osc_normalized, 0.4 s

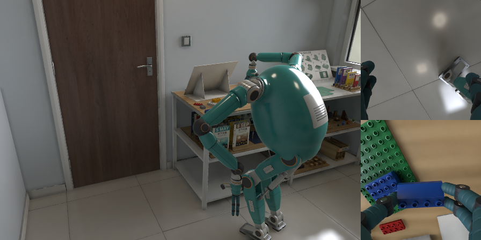R 477 -385 868, 0 0 -100, 39 92 0, 57, tips 0 -38 145, 12 36 146, -12 37 147. L -8 395 435, 0 -1 -100, 67 -75 1, 126, tips 0 75 145, 12 -74 147, -12 -74 147. Base. Camera -774 1496 1480, 69 -62 -38, -67 -74 0

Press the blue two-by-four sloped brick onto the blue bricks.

[-0.146, -0.400, -0.058, 0.009, -0.007, 0.570, 0.33, 0.000, 0.000, 0.000, 0.000, 0.000, 0.000, 0.000, 0.000, 0.000, 0.000, 0.000, 0.000, 0.000, 0.000, 0.000, -1.00, 0.000, 0.000, 0.000, 0.000, 0.000, 0.000, 0.000, 0.000, 0.000, 0.000, 0.000, 0.000]
